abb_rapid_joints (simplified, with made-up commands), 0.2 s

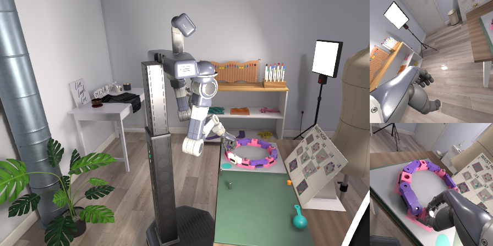R joints -9 -13 -38 100 -41 -73 66, 327 -34 75, 0 0 -100, 97 -25 0, 9, tips 15 33 124, 24 56 125, 6 59 125, -10 43 56, -22 42 51. L joints 33 13 39 109 26 -103 -59, 303 471 212, 0 0 -100, -100 -8 0, 49, tips 15 -15 124, 21 -79 125, 4 -79 125, -12 -79 122, -28 -81 109. Torso joints 693. Base. Camera -400 -1278 849, 31 87 -38, 94 -35 -4
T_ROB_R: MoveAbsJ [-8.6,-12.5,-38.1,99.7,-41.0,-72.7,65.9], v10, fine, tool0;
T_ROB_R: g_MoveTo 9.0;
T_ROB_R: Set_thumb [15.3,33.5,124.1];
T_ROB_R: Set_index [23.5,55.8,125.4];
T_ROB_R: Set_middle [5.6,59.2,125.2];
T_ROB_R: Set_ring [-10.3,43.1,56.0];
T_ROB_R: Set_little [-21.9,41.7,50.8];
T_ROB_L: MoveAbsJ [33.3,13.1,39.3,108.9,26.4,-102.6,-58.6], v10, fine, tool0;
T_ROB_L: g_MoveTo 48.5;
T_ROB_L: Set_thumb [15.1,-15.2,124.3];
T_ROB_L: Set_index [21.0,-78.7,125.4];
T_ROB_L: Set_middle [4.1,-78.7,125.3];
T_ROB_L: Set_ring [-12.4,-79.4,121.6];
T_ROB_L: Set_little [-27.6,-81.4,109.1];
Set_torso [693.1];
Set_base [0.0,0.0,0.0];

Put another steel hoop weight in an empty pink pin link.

T_ROB_R: MoveAbsJ [-8.6,-12.5,-38.0,99.6,-40.9,-72.6,65.9], v10, fine, tool0;
T_ROB_R: g_MoveTo 0.0;
T_ROB_R: Set_thumb [15.4,42.3,121.4];
T_ROB_R: Set_index [22.2,50.7,123.4];
T_ROB_R: Set_middle [5.6,53.4,122.6];
T_ROB_R: Set_ring [-10.7,42.6,55.6];
T_ROB_R: Set_little [-21.1,40.8,51.5];
T_ROB_L: g_MoveTo 48.8;
T_ROB_L: Set_thumb [15.3,-14.7,124.1];
T_ROB_L: Set_index [21.0,-79.0,125.5];
T_ROB_L: Set_middle [4.1,-78.2,125.4];
T_ROB_L: Set_ring [-12.5,-79.2,121.6];
T_ROB_L: Set_little [-27.5,-81.3,109.1];
